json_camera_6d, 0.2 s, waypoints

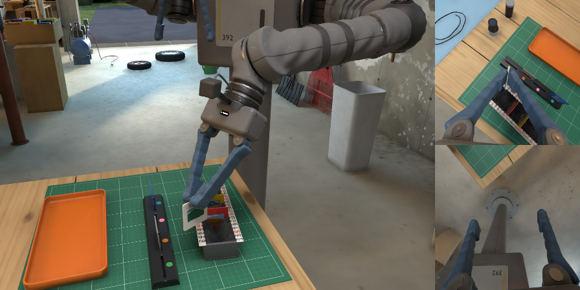R -85 -279 942, 1 91 41, -98 -8 19, 124. L -34 85 581, -42 90 -5, -69 -29 66, 0. Camera 436, 0 -91 -41
{"right": {"position": [-0.085, -0.279, 0.942], "rotation": [-0.207, 0.402, -0.892, -0.978, -0.079, 0.191], "gripper": 0.124}, "left": {"position": [-0.034, 0.085, 0.581], "rotation": [-0.582, -0.314, -0.750, -0.694, -0.289, 0.659], "gripper": 0.000}}

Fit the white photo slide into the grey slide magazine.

{"right": {"position": [-0.085, -0.279, 0.941], "rotation": [-0.207, 0.403, -0.892, -0.978, -0.080, 0.190], "gripper": 0.124}, "left": {"position": [0.007, 0.081, 0.604], "rotation": [-0.778, -0.477, -0.410, -0.218, -0.408, 0.887], "gripper": 0.000}}
